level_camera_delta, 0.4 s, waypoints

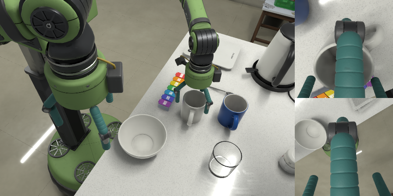R -95 372 247, 0 100 0, -46 0 -89, 102. L 166 633 507, 5 99 -9, -52 -5 -85, 102. Camera 714, 1 77 64, 100 -1 0

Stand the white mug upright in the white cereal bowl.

R500500500 L500502500500500500466
